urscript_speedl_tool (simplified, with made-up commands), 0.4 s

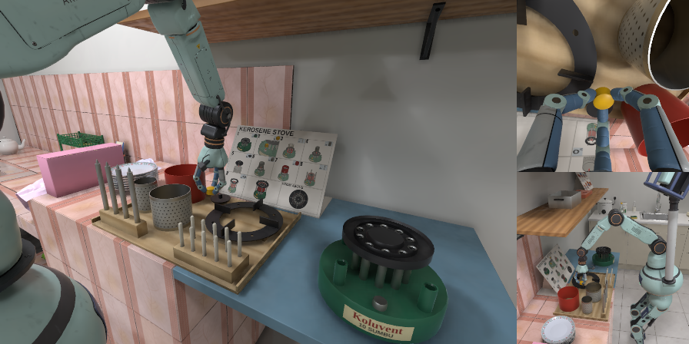R -152 309 748, -12 99 11, -75 -17 64, 24, tips 0 -20 146, 18 11 146, -17 10 146. Base. Camera 406, 0 32 95, 100 -1 0

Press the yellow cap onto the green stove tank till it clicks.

speedl(in_tool([0.036, -0.222, -0.069, 0.04, -0.08, 0.49]), a=5)
rq_move(238)
set_thumb([0.000, 0.000, 0.000])
set_index([0.000, 0.000, 0.000])
set_middle([0.000, 0.000, 0.000])
set_base([0.000, 0.000, 0.000])
